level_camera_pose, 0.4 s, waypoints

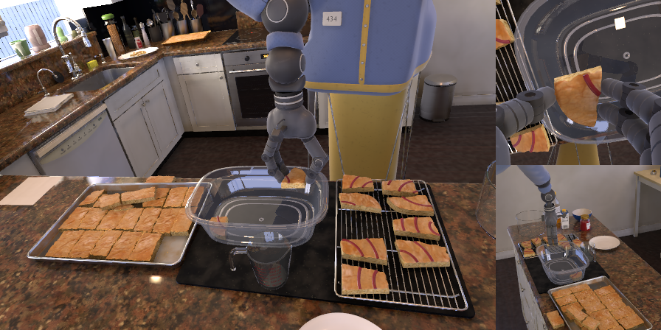R 45 460 626, 0 100 -5, -86 3 51, 49, tips 0 -37 176, 15 34 178, -15 35 178. Base. Camera 615, -9 55 83, 99 15 0
R511615407500600495414503551049t500500500i500500500m500500500 B500500500

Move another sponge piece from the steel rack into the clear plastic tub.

R505619414500600500409500541046t500502500i500498500m500499500
